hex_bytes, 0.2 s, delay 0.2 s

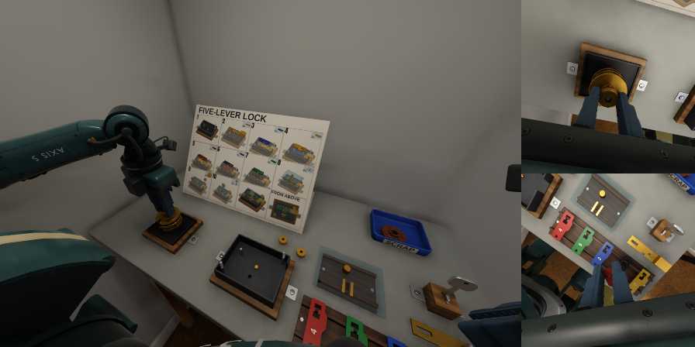R 226 227 56, -7 98 19, 92 -1 40, 12. L -238 314 307, 0 100 0, 91 0 -42, 24. Base. Head 24 34. Camera 401, 0 56 83, 100 0 0

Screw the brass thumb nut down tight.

800800800800800800FEF8117FF8017FF7FF927A43800800800800800
